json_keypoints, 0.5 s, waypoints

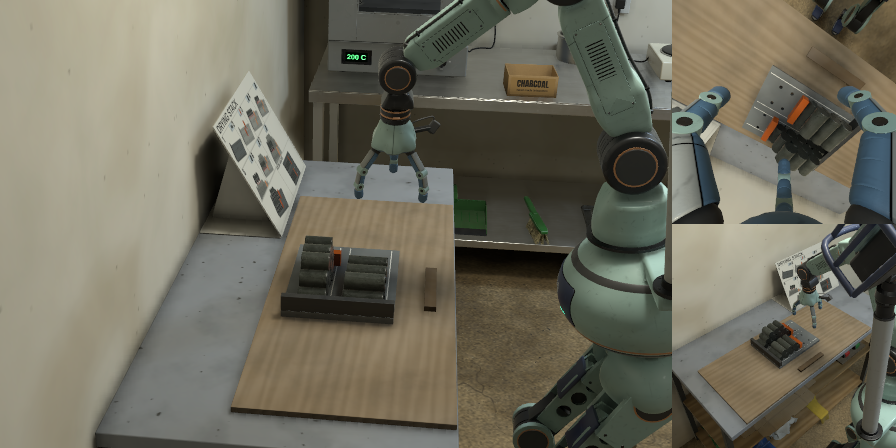R 429 -43 215, 0 -11 -99, 0 99 -11, 130, tips 0 -73 147, 63 37 147, -63 37 147. Base. Camera 373 1714 993, 9 -89 -44, -99 -10 2
{"arm": {"points": [428.7, -29.5, 334.1, 429.6, -117.6, 223.4, 428.9, 31.2, 206.4], "thumb": [0.0, -73.0, 146.6], "index": [63.1, 36.5, 146.8], "middle": [-62.9, 36.7, 147.0]}, "base": [0.0, 0.0, 0.000]}

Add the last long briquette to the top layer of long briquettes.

{"arm": {"points": [409.6, -65.3, 334.2, 409.7, -151.9, 222.3, 409.3, -2.6, 207.4], "index": [63.5, 36.6, 146.8], "middle": [-63.1, 36.9, 146.9]}}
